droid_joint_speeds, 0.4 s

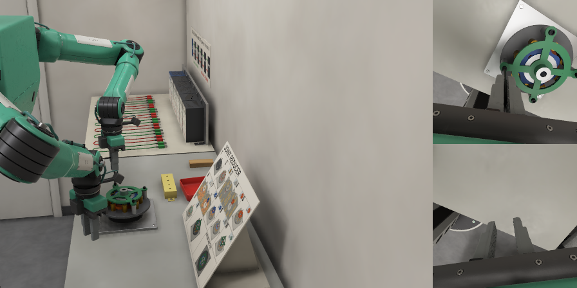R joints 81 54 -124 131 56 -64 43, 348 -238 121, -1 0 -100, 70 -72 -1, 26. L joints 76 37 -109 129 -117 76 122, 367 119 159, 0 0 -100, 43 -90 0, 5. Torso joints 812. Base. Camera 609 -1414 843, 6 93 -37, 100 -6 1

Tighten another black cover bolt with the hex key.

[0.00, 0.00, 0.00, 0.00, 0.00, 0.00, 0.00, 0.76, -0.14, 0.05, 0.15, 0.00, -0.04, 0.10, 1.12, 1.00, -0.001, 0.000, 0.000, 0.000]
